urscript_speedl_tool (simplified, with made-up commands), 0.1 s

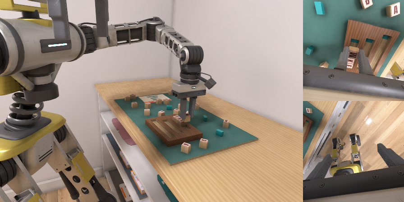R -110 4 360, 0 100 0, -26 0 -97, 110. L 132 286 672, 0 100 0, -91 0 -42, 23. Base. Camera 365, 1 33 94, 100 -2 0

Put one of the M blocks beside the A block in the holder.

right: speedl(in_tool([0.000, 0.000, 0.000, 0.00, 0.00, 0.00]), a=5)
right: rq_move(0)
left: speedl(in_tool([-0.001, 0.004, 0.060, 0.00, 0.00, 0.00]), a=5)
left: rq_move(255)
set_base([0.000, 0.000, 0.00])
